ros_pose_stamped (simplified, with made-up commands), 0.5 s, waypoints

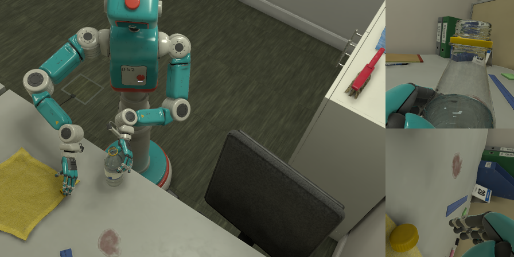R 482 -216 816, 39 -54 -75, 82 57 1, 63, tips 10 -8 81, 14 70 82, 3 70 82, -8 70 81, -19 69 68. L 444 -57 862, 66 -59 -46, -71 -69 -12, 49, tips 10 7 81, 14 -53 83, 2 -52 84, -8 -52 81, -19 -71 66. Camera 1154 13 2029, -59 13 -80, 7 99 11
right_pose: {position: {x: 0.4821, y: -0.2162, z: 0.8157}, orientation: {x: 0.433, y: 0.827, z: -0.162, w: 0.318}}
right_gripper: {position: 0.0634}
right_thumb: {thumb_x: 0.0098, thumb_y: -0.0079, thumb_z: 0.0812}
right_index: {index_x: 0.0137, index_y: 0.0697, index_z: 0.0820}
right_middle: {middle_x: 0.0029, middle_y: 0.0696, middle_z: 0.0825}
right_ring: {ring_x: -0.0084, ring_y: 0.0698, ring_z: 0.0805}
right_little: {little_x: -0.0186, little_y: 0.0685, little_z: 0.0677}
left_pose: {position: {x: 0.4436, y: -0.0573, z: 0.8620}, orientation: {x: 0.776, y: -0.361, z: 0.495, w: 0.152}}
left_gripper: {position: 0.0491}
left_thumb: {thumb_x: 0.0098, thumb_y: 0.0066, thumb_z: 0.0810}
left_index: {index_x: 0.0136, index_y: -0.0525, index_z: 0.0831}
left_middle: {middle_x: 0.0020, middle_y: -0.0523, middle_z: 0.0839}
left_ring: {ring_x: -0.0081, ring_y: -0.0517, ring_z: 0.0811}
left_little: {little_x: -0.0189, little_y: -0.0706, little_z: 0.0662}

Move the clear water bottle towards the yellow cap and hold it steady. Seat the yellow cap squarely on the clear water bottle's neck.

right_pose: {position: {x: 0.4821, y: -0.2160, z: 0.8150}, orientation: {x: 0.433, y: 0.828, z: -0.162, w: 0.317}}
right_thumb: {thumb_x: 0.0098, thumb_y: -0.0079, thumb_z: 0.0813}
right_index: {index_x: 0.0144, index_y: 0.0700, index_z: 0.0825}
right_ring: {ring_x: -0.0084, ring_y: 0.0699, ring_z: 0.0805}
right_little: {little_x: -0.0180, little_y: 0.0690, little_z: 0.0675}
left_pose: {position: {x: 0.4436, y: -0.0575, z: 0.8598}, orientation: {x: 0.776, y: -0.361, z: 0.494, w: 0.152}}
left_gripper: {position: 0.0340}
left_thumb: {thumb_x: 0.0088, thumb_y: -0.0114, thumb_z: 0.0830}
left_index: {index_x: 0.0134, index_y: -0.0432, index_z: 0.0819}
left_middle: {middle_x: 0.0031, middle_y: -0.0402, middle_z: 0.0809}
left_ring: {ring_x: -0.0075, ring_y: -0.0467, ring_z: 0.0799}
left_little: {little_x: -0.0188, little_y: -0.0706, little_z: 0.0662}
